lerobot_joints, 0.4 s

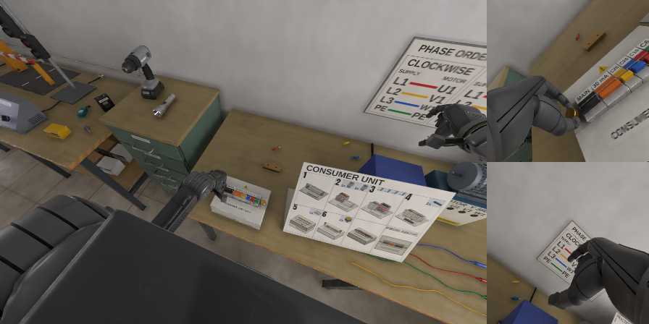R joints 73 69 -71 119 32 -57 64, 584 -274 1192, 46 0 -89, 89 0 46, 42, tips 13 2 104, 13 77 105, 5 37 63, -8 34 56, -18 33 50. L joints -18 18 -6 120 6 -63 16, 393 229 860, 0 0 -100, -100 -1 0, 7, tips 14 -25 104, 13 -52 106, 6 -38 58, -8 -34 53, -18 -34 47. Torso joints 847. Base. Head 22 55. Camera 120 26 1506, 53 21 -82, 37 -93 0
{"right_j1.pos": 73.1, "right_j2.pos": 69.0, "right_j3.pos": -70.8, "right_j4.pos": 119.4, "right_j5.pos": 31.8, "right_j6.pos": -56.8, "right_j7.pos": 63.9, "right_grip.pos": 52, "right_thumb_x.pos": 12.9, "right_thumb_y.pos": 2.1, "right_thumb_z.pos": 104.3, "right_index_x.pos": 12.8, "right_index_y.pos": 76.7, "right_index_z.pos": 104.9, "right_middle_x.pos": 5.2, "right_middle_y.pos": 36.8, "right_middle_z.pos": 62.7, "right_ring_x.pos": -7.9, "right_ring_y.pos": 33.5, "right_ring_z.pos": 55.8, "right_little_x.pos": -18.1, "right_little_y.pos": 33.0, "right_little_z.pos": 50.5, "left_j1.pos": -17.7, "left_j2.pos": 18.2, "left_j3.pos": -5.6, "left_j4.pos": 119.5, "left_j5.pos": 6.0, "left_j6.pos": -63.1, "left_j7.pos": 15.8, "left_grip.pos": 9, "left_thumb_x.pos": 13.7, "left_thumb_y.pos": -25.2, "left_thumb_z.pos": 103.8, "left_index_x.pos": 13.2, "left_index_y.pos": -52.2, "left_index_z.pos": 105.5, "left_middle_x.pos": 5.7, "left_middle_y.pos": -37.7, "left_middle_z.pos": 58.1, "left_ring_x.pos": -8.0, "left_ring_y.pos": -34.3, "left_ring_z.pos": 52.5, "left_little_x.pos": -18.3, "left_little_y.pos": -33.9, "left_little_z.pos": 47.2, "t1.pos": 846.8, "forward.pos": 0.0, "left.pos": 0.0, "turn_left.pos": 0.0, "pan.pos": 21.9, "tilt.pos": 55.0}

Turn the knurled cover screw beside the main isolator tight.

{"right_j1.pos": 73.2, "right_j2.pos": 69.0, "right_j3.pos": -70.8, "right_j4.pos": 119.3, "right_j5.pos": 31.8, "right_j6.pos": -56.9, "right_j7.pos": 63.9, "right_grip.pos": 52, "right_thumb_x.pos": 12.9, "right_thumb_y.pos": 2.7, "right_thumb_z.pos": 104.8, "right_index_x.pos": 12.8, "right_index_y.pos": 76.7, "right_index_z.pos": 104.8, "right_middle_x.pos": 5.2, "right_middle_y.pos": 36.8, "right_middle_z.pos": 62.8, "right_ring_x.pos": -7.9, "right_ring_y.pos": 33.5, "right_ring_z.pos": 55.9, "right_little_x.pos": -18.0, "right_little_y.pos": 33.0, "right_little_z.pos": 50.6, "left_j1.pos": -17.7, "left_j2.pos": 18.2, "left_j3.pos": -5.6, "left_j4.pos": 119.5, "left_j5.pos": 6.1, "left_j6.pos": -63.1, "left_j7.pos": 15.8, "left_grip.pos": 0, "left_thumb_x.pos": 9.7, "left_thumb_y.pos": -38.4, "left_thumb_z.pos": 101.4, "left_index_x.pos": 17.2, "left_index_y.pos": -38.2, "left_index_z.pos": 101.7, "left_middle_x.pos": 5.7, "left_middle_y.pos": -37.8, "left_middle_z.pos": 57.4, "left_ring_x.pos": -8.0, "left_ring_y.pos": -34.3, "left_ring_z.pos": 52.6, "left_little_x.pos": -18.2, "left_little_y.pos": -33.9, "left_little_z.pos": 47.3, "t1.pos": 846.7, "forward.pos": 0.0, "left.pos": 0.1, "turn_left.pos": 0.0, "pan.pos": 21.9, "tilt.pos": 55.0}
